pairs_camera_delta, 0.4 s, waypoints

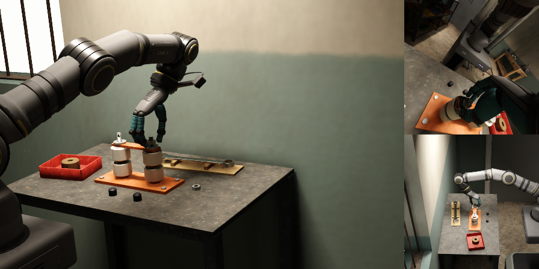R -112 12 1436, 7 96 28, -81 22 -55, 25, tips 13 20 104, 20 58 105, 5 58 105. Base. Camera 1319, -6 -96 -28

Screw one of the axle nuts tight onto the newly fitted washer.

position x=+0 y=+0 z=+0 rotation rx=+0.0 ry=+0.2 rz=-0.1 grip=-10 thumb thumb_x=+0 thumb_y=+3 thumb_z=+0 index index_x=+1 index_y=-3 index_z=+0 middle middle_x=+0 middle_y=-1 middle_z=+0 | base forward=+0 left=+0 turn_left=+0.0
